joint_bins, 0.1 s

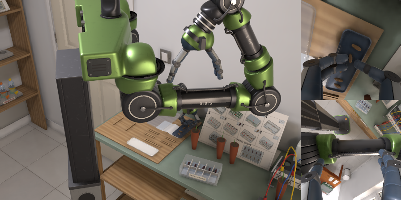R joints 4 80 131 3 109 -2, 245 -235 1645, 0 0 -100, 100 0 0, 126, tips 0 -75 146, 12 74 147, -12 74 147. L joints 43 26 42 44 -65 85, 509 526 876, 0 0 -100, 84 -55 0, 12, tips 0 15 129, 12 -14 131, -12 -14 130. Torso joints 842. Base. Camera -67 -1083 2128, 17 83 -54, 98 -21 0

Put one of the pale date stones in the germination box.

128 128 128 128 128 128 255 128 128 128 128 128 128 128 128 128 128 130 123 129 130 125 24 128 128 128 128 128 128 128 128 128 128 128 128 128
